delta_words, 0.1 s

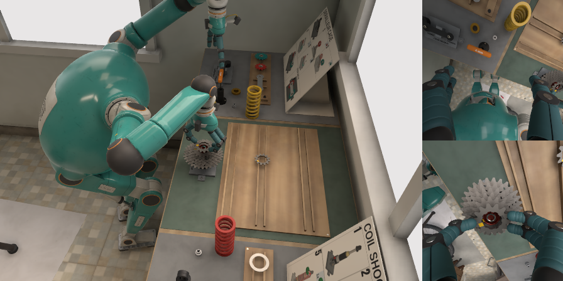R -24 861 859, -1 100 0, 88 1 -47, 48, tips 0 -35 133, 12 31 131, -12 31 131. L 19 708 1177, 0 100 0, 22 0 -98, 126, tips 0 75 145, 12 -74 147, -12 -74 147. Base. Camera 958, 0 70 72, 100 0 0

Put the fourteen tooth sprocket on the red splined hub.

R right 0 tipnear 1 close 15t500504499i500496499m500496499
